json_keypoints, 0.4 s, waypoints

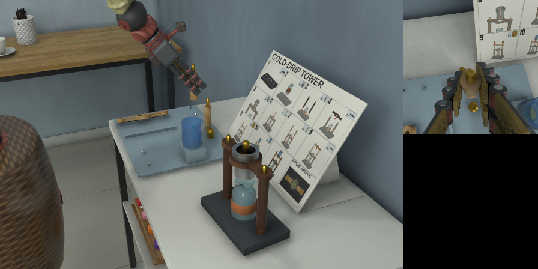R 665 130 181, 60 -16 -78, -26 -96 -1, 19. Base. Camera 83 -908 664, 44 76 -48, 86 -51 -2
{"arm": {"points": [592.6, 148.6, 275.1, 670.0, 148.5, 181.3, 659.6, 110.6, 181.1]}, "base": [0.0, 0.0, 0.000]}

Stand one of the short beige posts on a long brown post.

{"arm": {"points": [574.7, 18.8, 305.5, 647.6, -3.8, 211.7, 633.4, -30.1, 211.8]}, "base": [0.0, -0.1, 0.000]}
